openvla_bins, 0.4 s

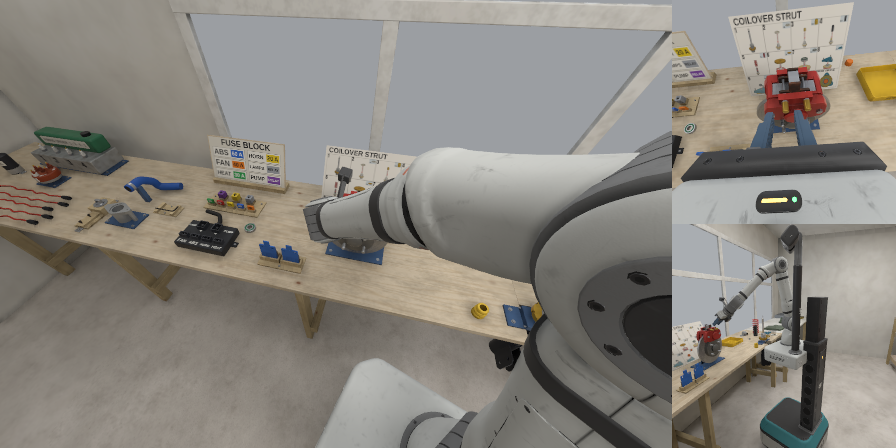R 26 -34 635, 19 -12 97, 97 18 -17, 28. Base. Head 31 48. Camera 765, 0 -67 -74

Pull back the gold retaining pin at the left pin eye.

129 129 136 128 127 127 66 128 128 128 128 128
